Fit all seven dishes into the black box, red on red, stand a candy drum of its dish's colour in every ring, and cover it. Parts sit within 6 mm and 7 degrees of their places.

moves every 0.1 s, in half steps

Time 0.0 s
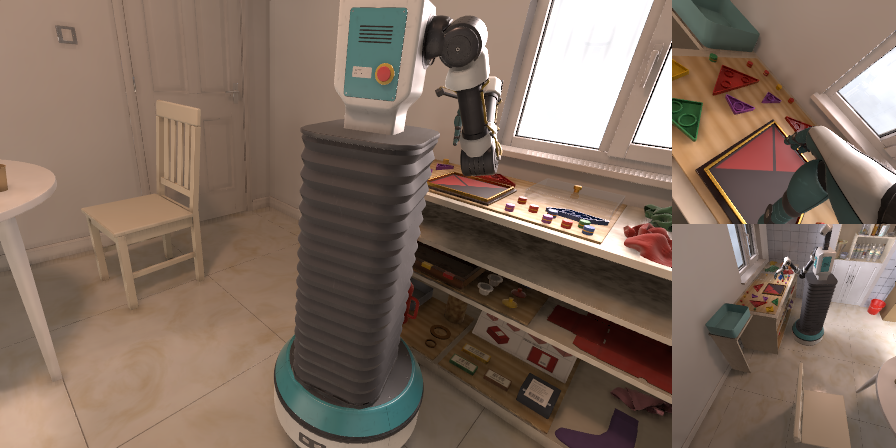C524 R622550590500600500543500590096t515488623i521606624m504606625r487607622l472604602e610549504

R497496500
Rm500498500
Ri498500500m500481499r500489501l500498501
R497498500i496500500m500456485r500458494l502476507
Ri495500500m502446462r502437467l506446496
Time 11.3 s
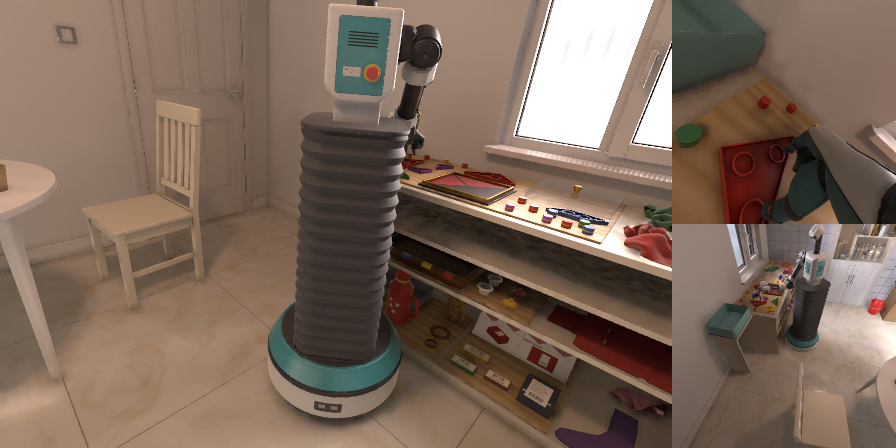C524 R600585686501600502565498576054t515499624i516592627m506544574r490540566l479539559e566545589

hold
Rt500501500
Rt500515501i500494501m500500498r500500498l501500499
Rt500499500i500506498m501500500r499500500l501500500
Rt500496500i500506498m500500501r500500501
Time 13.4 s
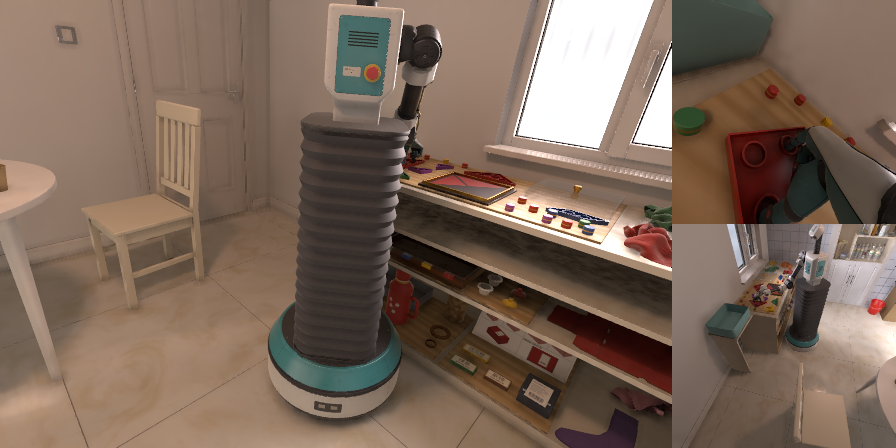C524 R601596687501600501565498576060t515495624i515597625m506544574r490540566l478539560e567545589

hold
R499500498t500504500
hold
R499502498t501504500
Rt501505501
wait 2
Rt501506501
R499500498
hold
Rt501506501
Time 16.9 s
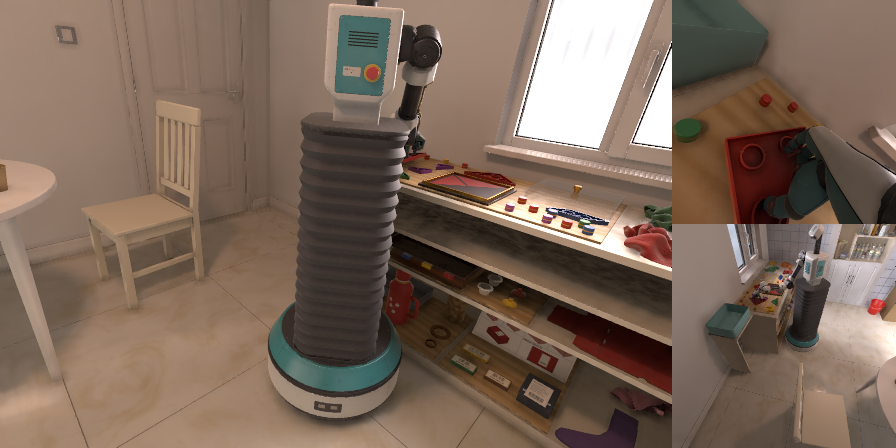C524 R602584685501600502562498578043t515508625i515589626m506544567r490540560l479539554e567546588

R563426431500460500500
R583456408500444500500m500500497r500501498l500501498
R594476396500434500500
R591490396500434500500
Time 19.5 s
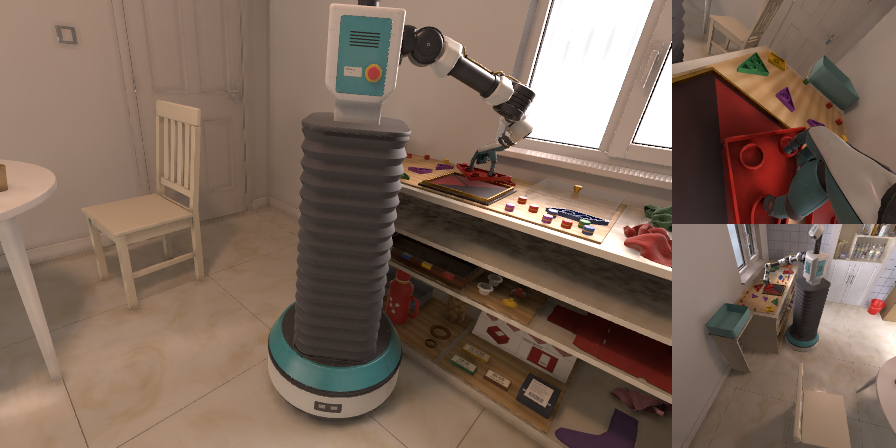C524 R664584618498600501428498569044t516508625i515589626m506545562r490543556l478542551e641509541

hold
hold
R495496494500502500500
R491498489
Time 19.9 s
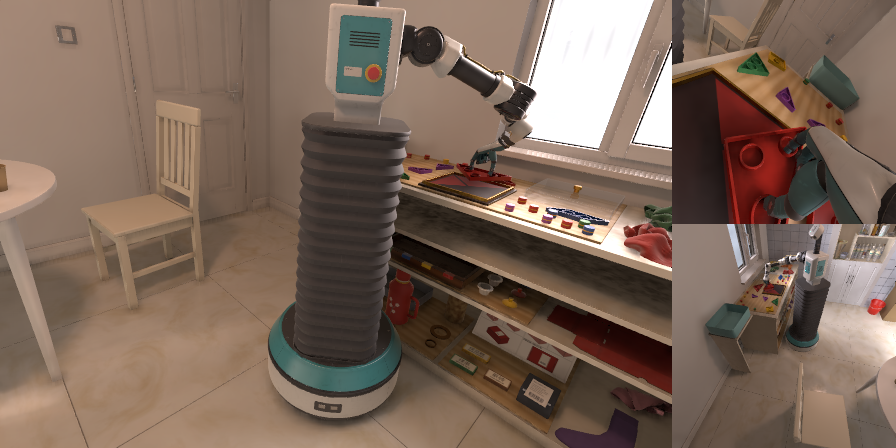C524 R664584617498600501428498569044t516508625i515589626m506545562r490543556l478542551e642508541

R491502489500502500500
R493508495
R496514498
R497520500
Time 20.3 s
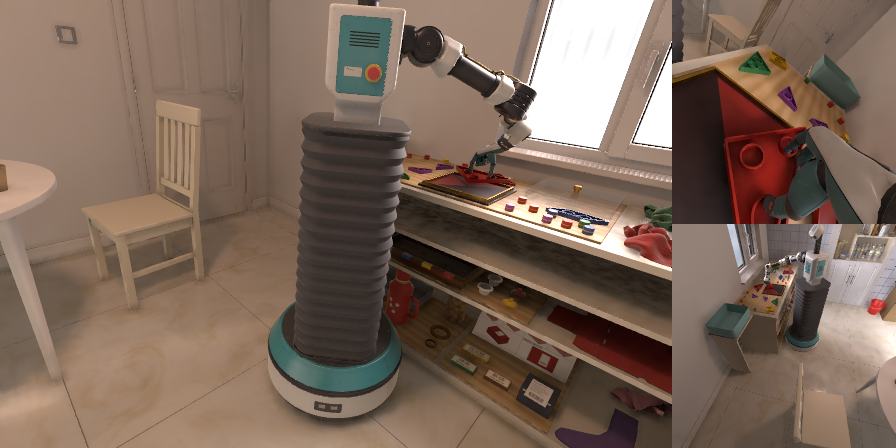C524 R663587616498600501428498570044t516508625i515589626m506545562r490543556l478542551e641508540

R497520500
R497514500
R496510498
R497508500
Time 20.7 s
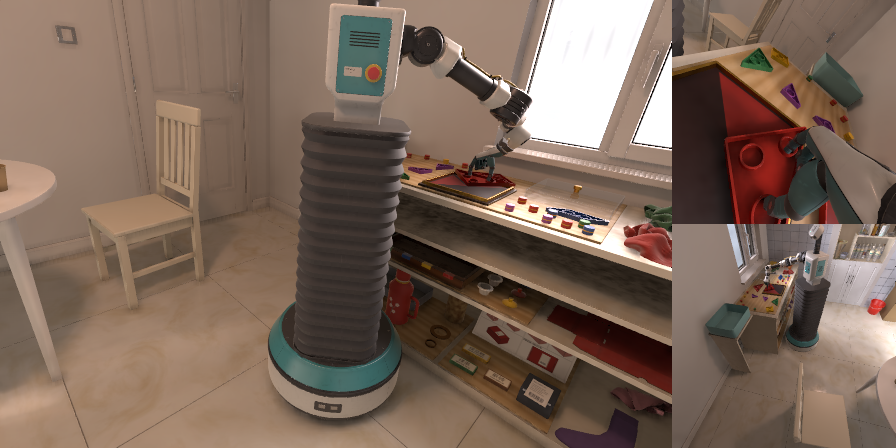C524 R663590616498600501428498570044t516508625i515589626m506545562r490543556l478542551e640513541

R498508501
R500504503t499513499
R501504504
R502502506
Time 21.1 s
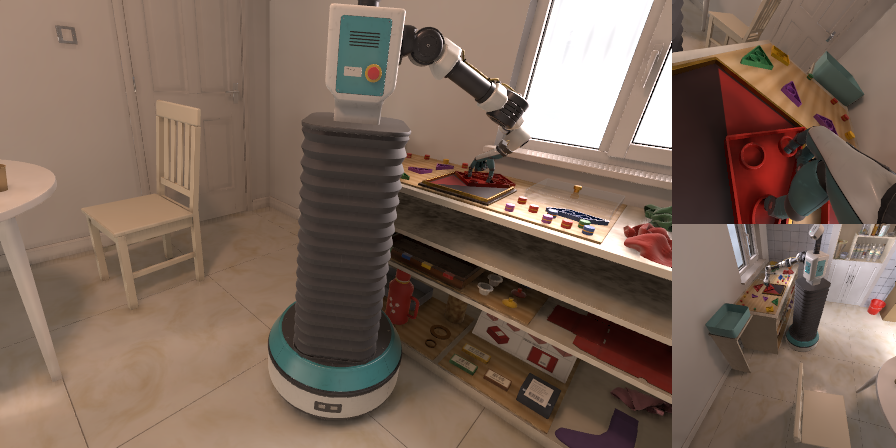C524 R663592617498600501428498570044t515508624i515589626m506545562r490543556l478542551e638515542

R502502506
R501500504
hold
hold
Rt500510500i500490500
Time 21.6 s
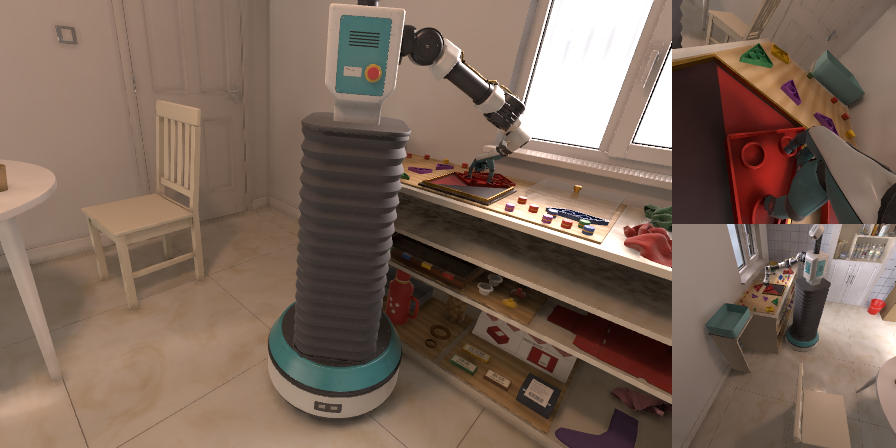C524 R664593618499600501428498570045t515507624i515589626m506545562r490543556l478542551e637517544

R497496500t500503500i500497500
Rt500499500i500501500
R497492500t500497500i500503500
R497482500t500495500i500505500
R497470500t500491500i500507500m500499505r500498504l501498502
R499446498t500493500i500503500m500499506l500499503
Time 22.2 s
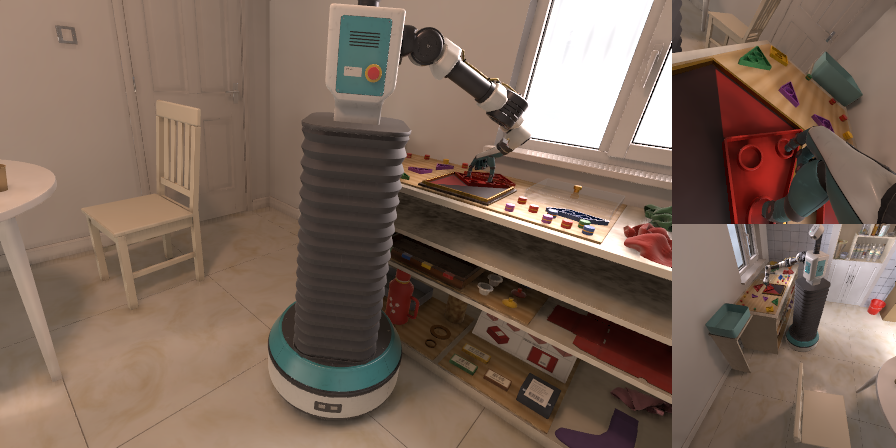C524 R664590618498600501428498570055t515500625i515597626m506544565r490542558l478541552e638515543

R504426502500502500500m500500507r500498507l500498505
R520410509502506499500i500499499m500500506r500500504l500500504
R538410518500510500500m500500505r500500504
R555434527500514500500l501500502
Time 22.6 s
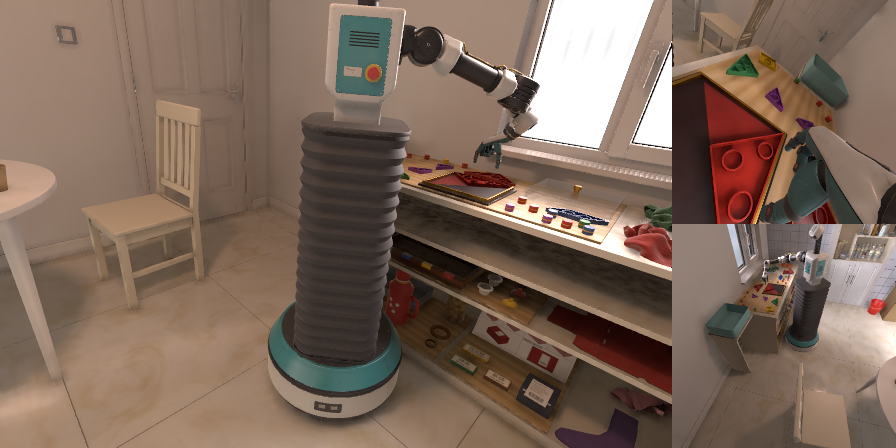C524 R668576619499600502431498572057t515498624i515595625m506544572r490541563l478540557e643503542

R559468529500514500500m500500502r500500502l500500502
R546494525500512500500r500500502
R529498517500508500500l500500501
R515496509r500499501
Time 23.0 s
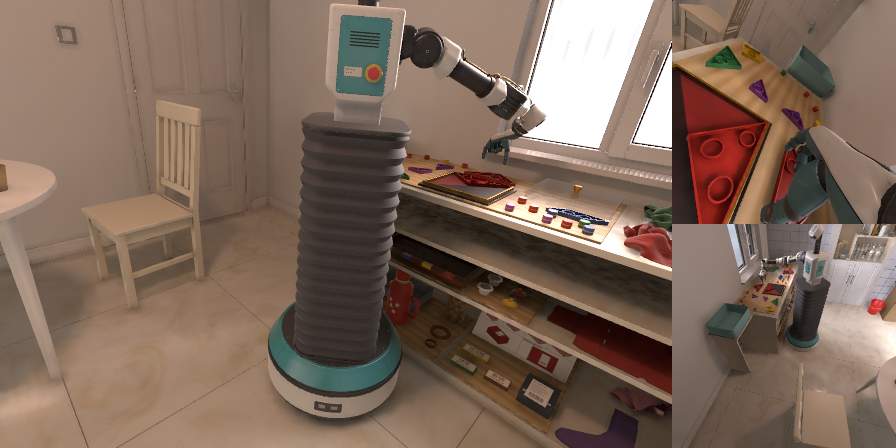C524 R678572625498600502437497578057t515498624i515596625m506544574r490541566l478540559e641509552

R505496503499502498500
Rl501499501
hold
hold
B499499501
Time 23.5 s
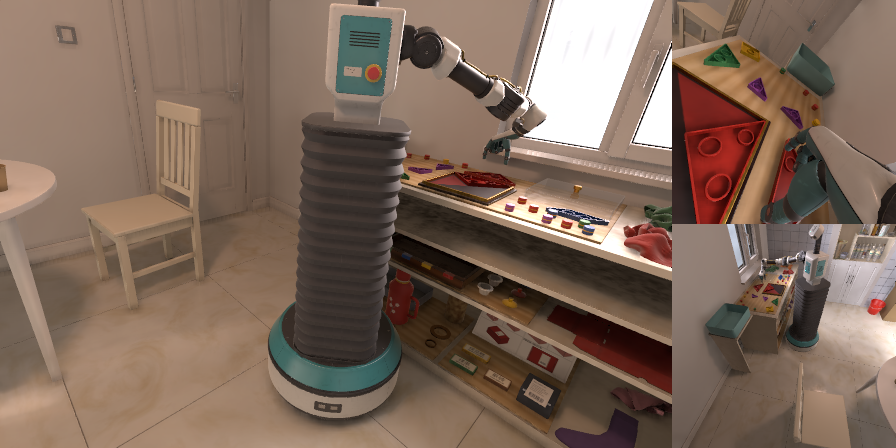C524 R679572625499600501438498578057t515498624i515596625m506544574r490540566l479539560e640510554

B496497505
B491493511
B486489518
B481485523
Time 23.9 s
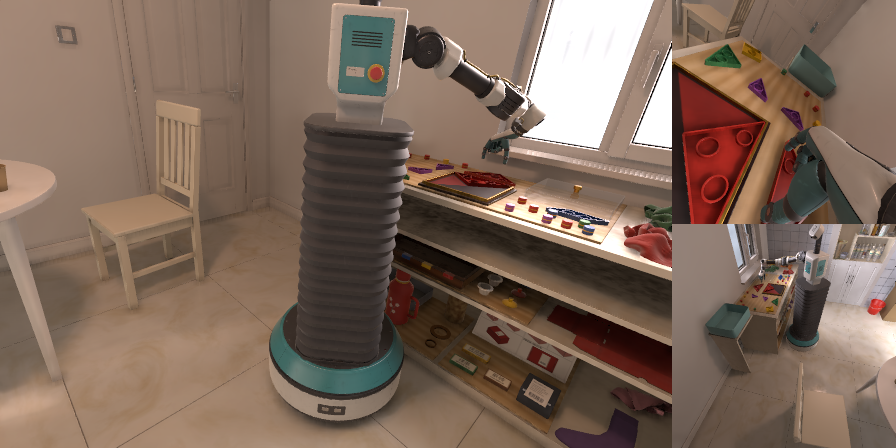C524 R679572627499600501435499576057t515498624i515596625m506544574r490540566l479539560e642510554

B477481528
B473478532
B471476536
B469475539
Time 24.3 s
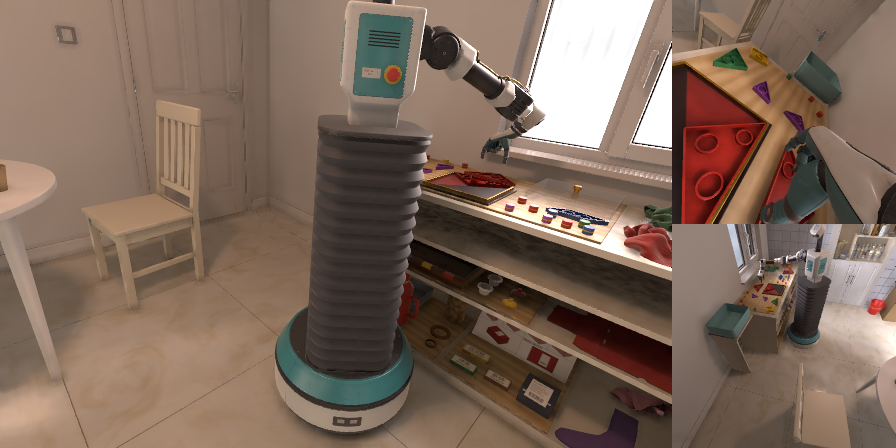C524 R679572629499600501429498570057t515498624i515596625m506544574r490540566l479539560e648510554

B468473541
B466472543
B466471543
R497496497 B466471543
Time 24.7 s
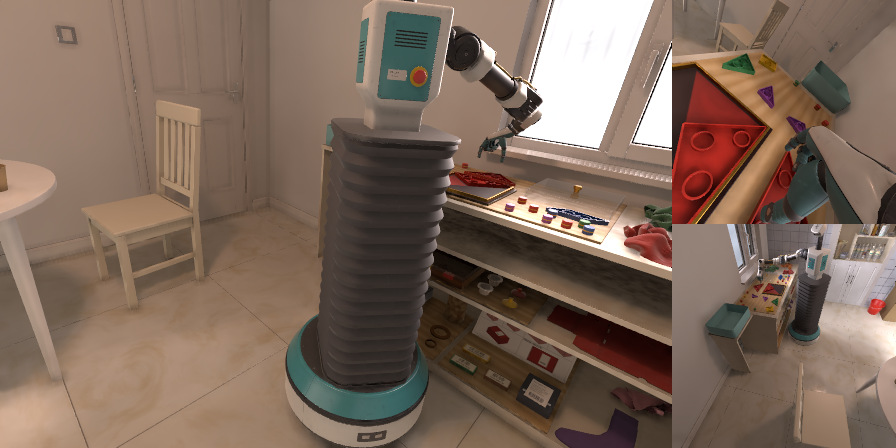C524 R677572634499600501420498561057t515498624i515596625m506544574r490540566l479539560e657510555

B467472541
B469475538
B472477535
B475479531
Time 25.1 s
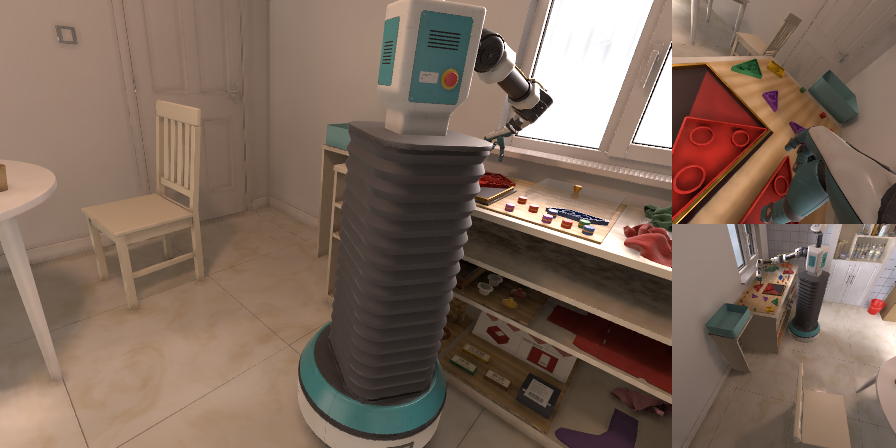C524 R677572637498600501414498551057t515498624i515596625m506544574r490540566l479539560e665510557

B478482528
B482486523
B487490517
B491493511
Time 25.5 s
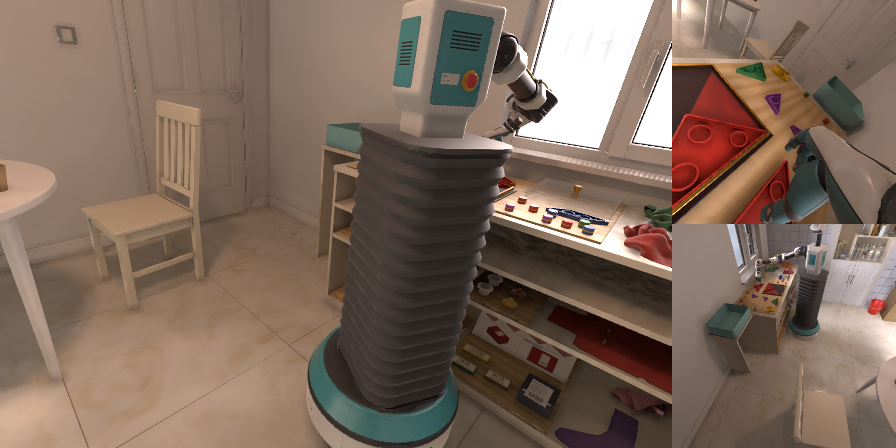C524 R676572640498600501411498545057t515498624i515596625m506544574r490540566l479539560e669510559

hold
hold
hold
hold
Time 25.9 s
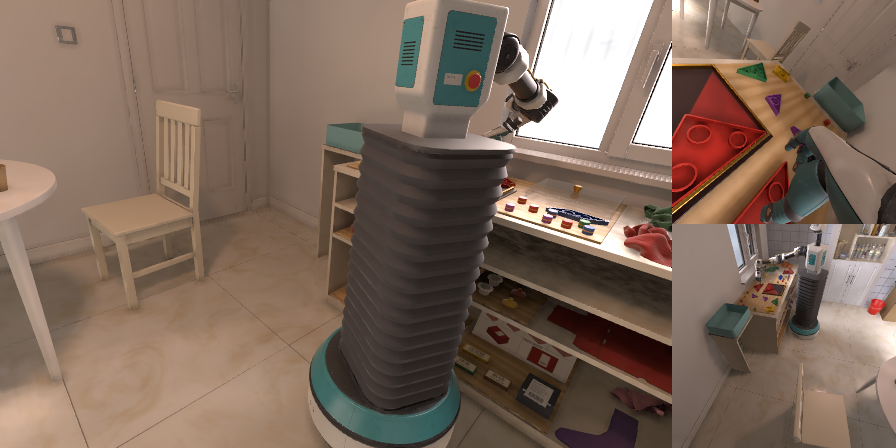C524 R675572640499600501410498544057t515498624i515596625m506544574r490540566l479539560e670510559

hold
hold
hold
R496494495e501504502
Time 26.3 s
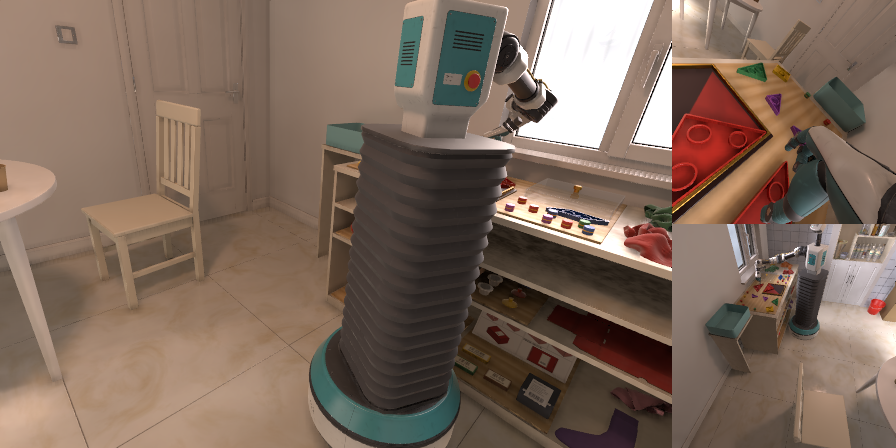C524 R675572640498600501410498544057t515498624i515596625m506544574r490540566l479539560e670510559

R495492497e509508498
Re512512496
Re515516496
Re516514495
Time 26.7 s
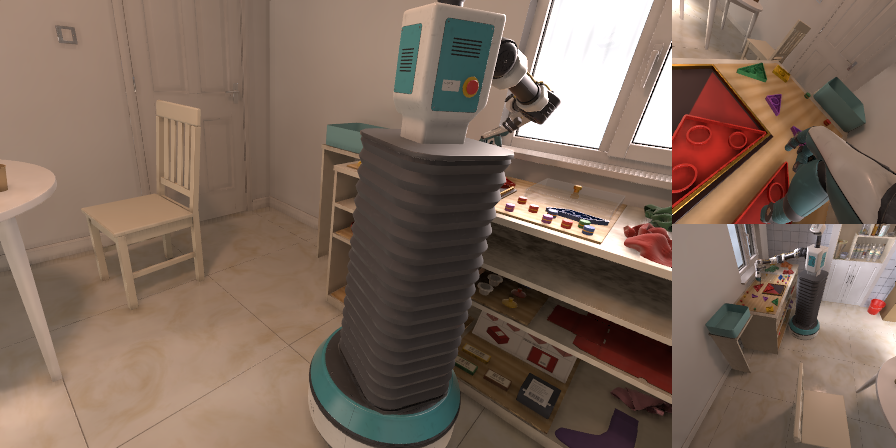C524 R675572640499600501410498544057t515498624i515596625m506544574r490540566l479539560e672511557

R499496496e516514497
Re513512497
Re510510500
R497496497
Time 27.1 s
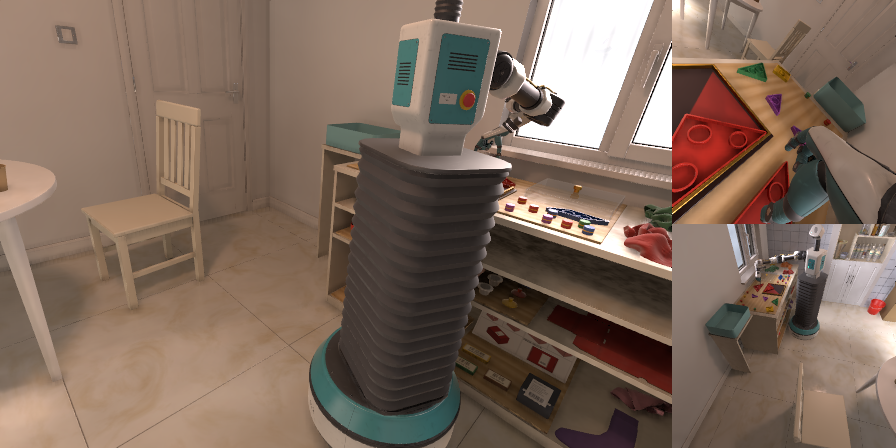C524 R675572640499600501410499544057t515498624i515596625m506544574r490540566l479539560e676513556

hold
hold
hold
R496498495
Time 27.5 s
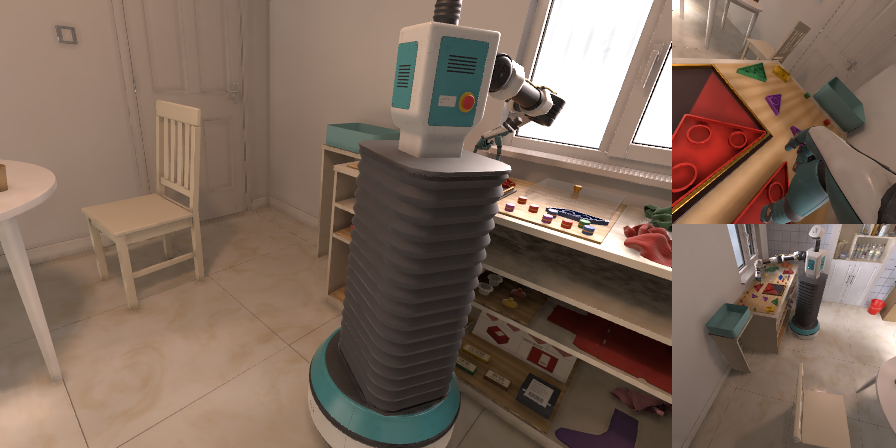C524 R675572640498600501410498544057t515498624i515596625m506544574r490540566l479539560e676513556

hold
hold
R506496498500508500500
R518496501500516500500
R532496502500528500500
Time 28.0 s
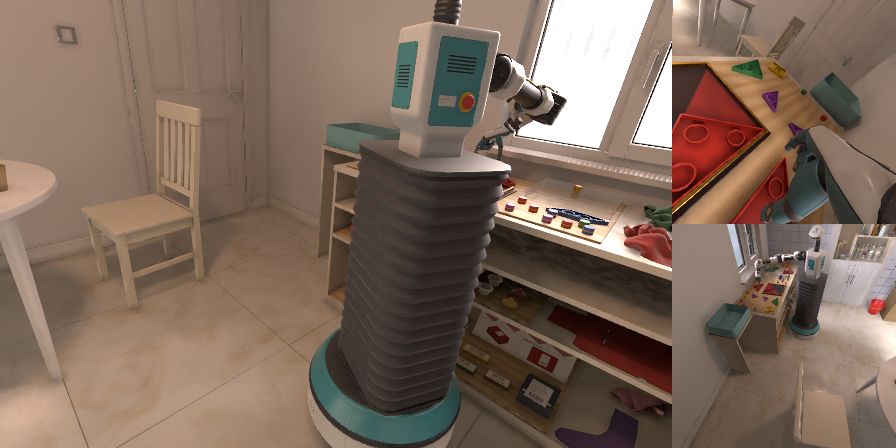C524 R677572640498600501413498550057t515498624i515596625m506544574r490540566l479539560e677512556

R541500506500536500500
R546520506502540499500
R545542505502540499500
R532558502500530500500
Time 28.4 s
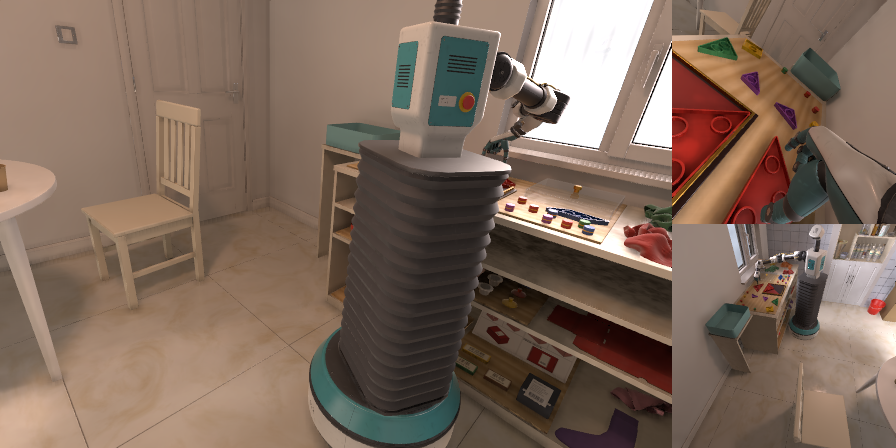C524 R687578642499600501429498571057t515498624i515596625m506544574r490540566l479539560e678511554

R516558500500516500500
R503546500
R497530497
R496514495
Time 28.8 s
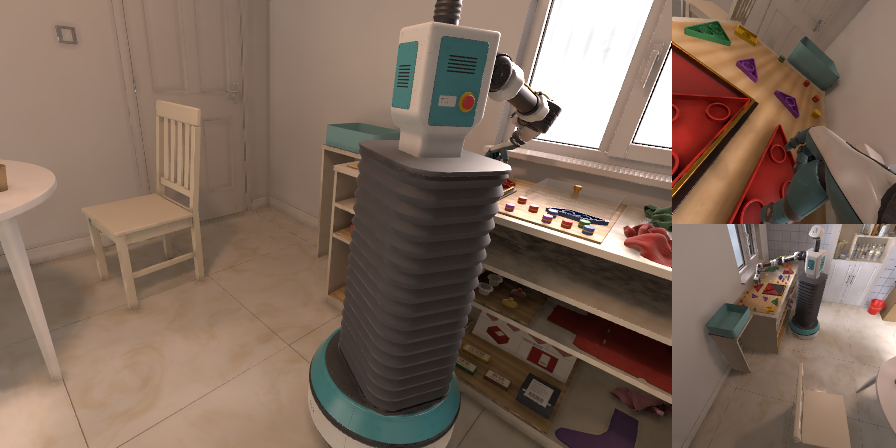C524 R688586642498600501432498573057t515498624i515596625m506544574r490540566l479539560e674519556

R496506495
hold
R497496497500502500500
hold
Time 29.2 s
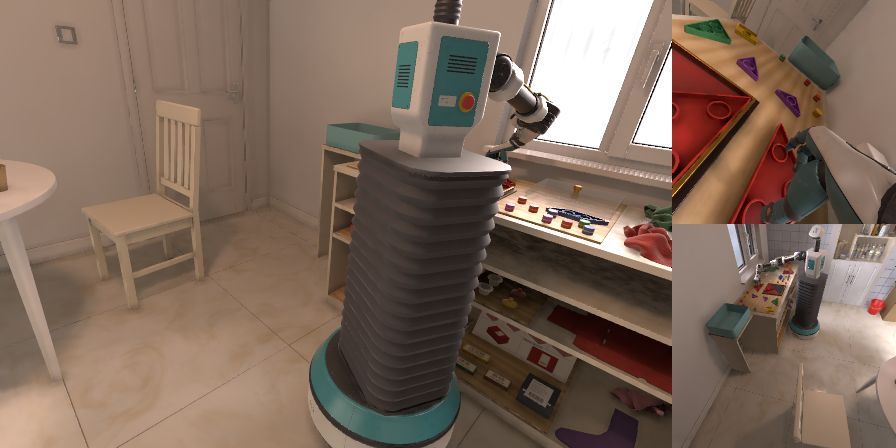C524 R688587642498600501433498574057t515498624i515596625m506544574r490540566l479539560e673520556

hold
hold
hold
R496496495
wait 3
R496510495
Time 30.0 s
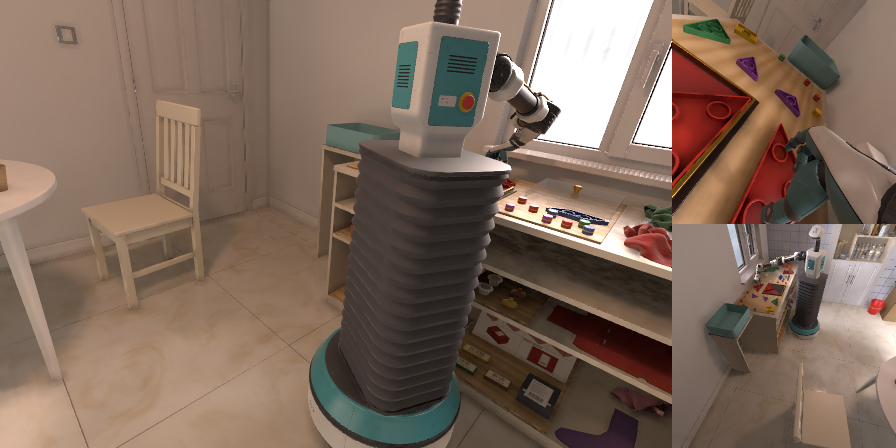C524 R688587642498600501433498574057t515498624i515596625m506544574r490540566l479539560e674519556

R496522495
R495532497
R496528498
R496522498
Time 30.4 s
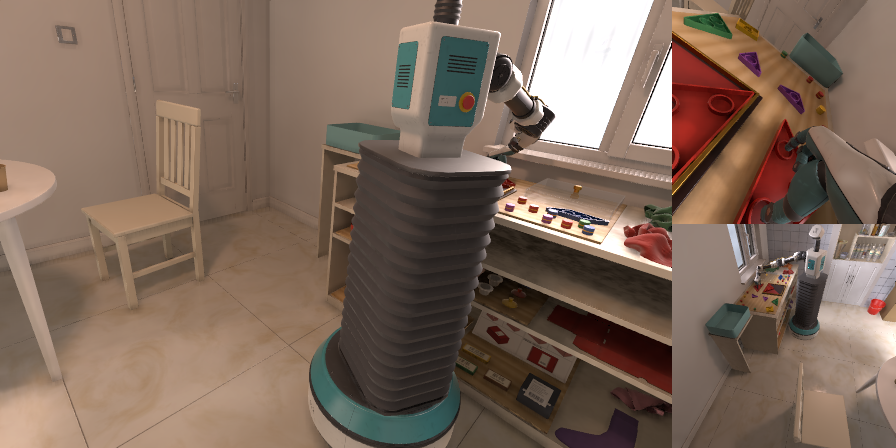C524 R688593642498600501433498574057t515498624i515596625m506544574r490540566l479539560e671523558

R496516495
R496508495
R496504495
hold
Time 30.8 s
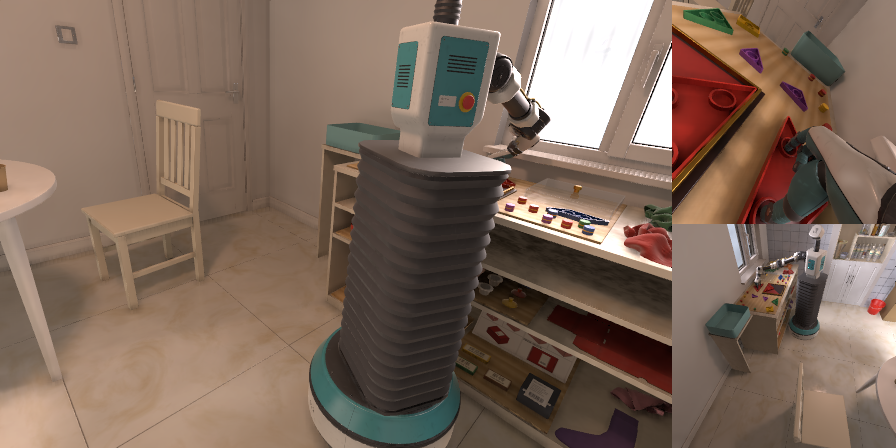C524 R688596643498600501433498574057t515497624i515596625m506544574r490540566l479539560e669525559

hold
Rt500505500i500494500
hold
Rt500505500i500494500
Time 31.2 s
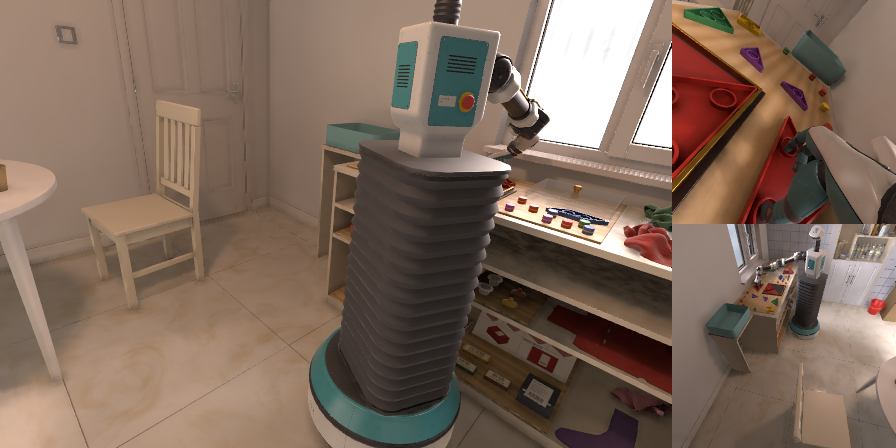C524 R688596642499600501433499574055t515498624i515592625m506544574r490540566l479539560e668525560

Rt500507500i500494500
Ri500498500
Rt500507500
Rt500508500
hold
Rt500508501
Rt500508501
hold
Ri500493500r500500499l500500499
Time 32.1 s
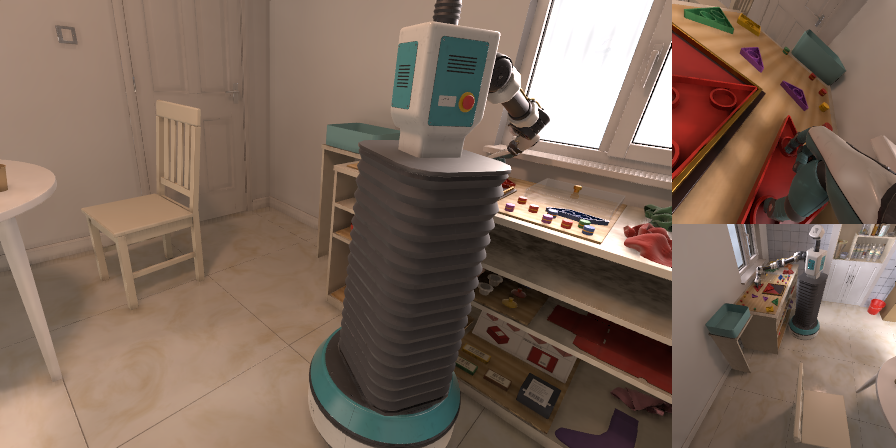C524 R688596642499600500433499574046t515506624i515590625m506544574r490540566l479539560e668525560

Rt501511500i501487500m500500497r500500497l500500498
Rt501516499i501482500l501500497
R497496497i501484500m500500497r500500497
R496478495503500500500t501517499i501484500m500500497r500500497l501501497
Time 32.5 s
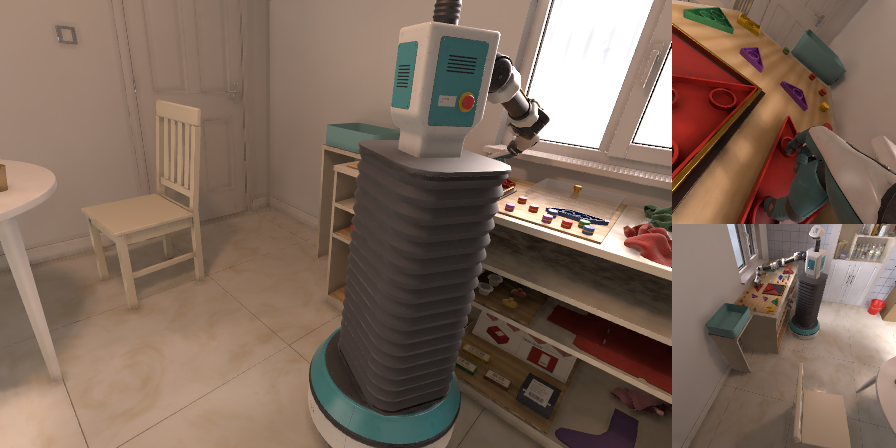C524 R688595642499600500433499574044t515507624i515587625m506544571r490540563l479539557e668525560

R495454497m500500497r500500497
R484426505502506499500m500500497r500500497l500500498
R465410518500516500500t500516499m500500497r500500497l500500498
R436422529500528500500
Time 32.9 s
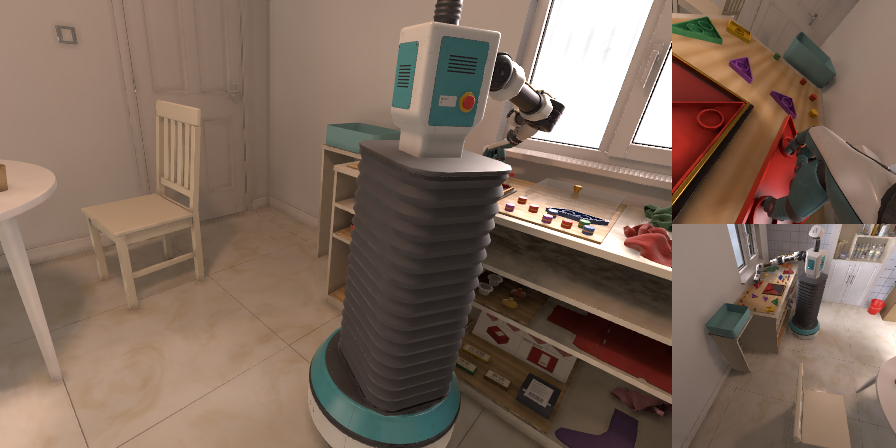C524 R686585644499600501436499577044t515507624i515587625m506544567r490540560l479540554e676517554

R413442539500538500500m500500497r500501498l500501498
R402466538501544502500
R404478531501546502500
R405488522501548502500m500501498r499501499l500501499
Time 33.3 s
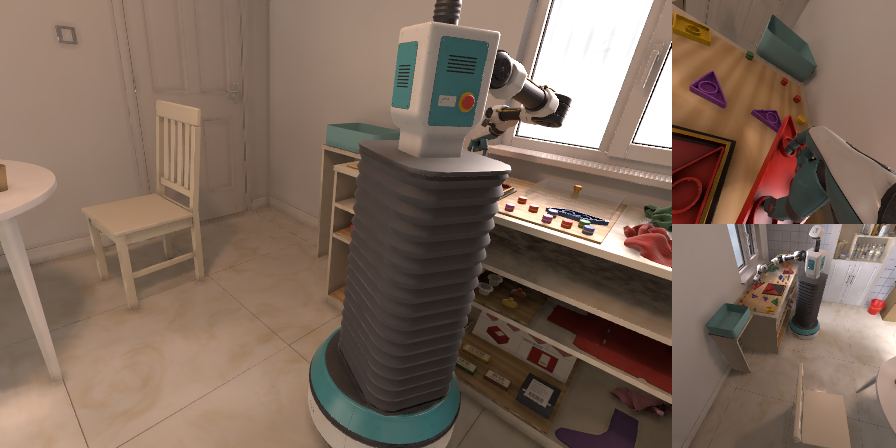C524 R667577652500600501462499592044t515507624i515587625m506544564r491541558l479541552e679514550

R408492513501550502500
R409492501500554500500
R409494489502558499500r500501499
R407494470502566499500
